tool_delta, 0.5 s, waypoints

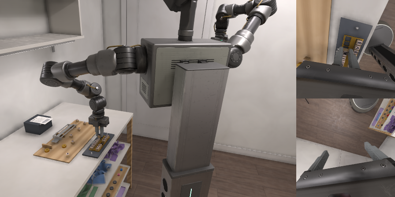R 482 251 1385, 0 100 0, -96 0 -30, 110. L -265 693 1036, 0 100 0, 97 0 -24, 17. Base. Camera 742, 2 39 92, 100 -4 0

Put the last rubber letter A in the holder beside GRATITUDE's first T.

R500500500 L500501516500500500496 B500500500
